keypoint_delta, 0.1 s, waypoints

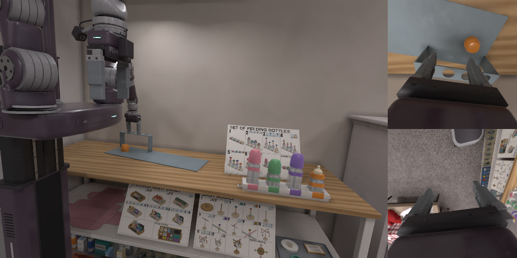R -184 13 479, 0 100 0, 16 0 99, 94. L -410 298 1461, 3 100 6, -93 0 38, 72. Base. Camera 455, 1 17 98, 100 -5 0

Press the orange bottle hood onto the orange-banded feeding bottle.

R503501499498501500498500500 L502500500494499499503500498 B457501500
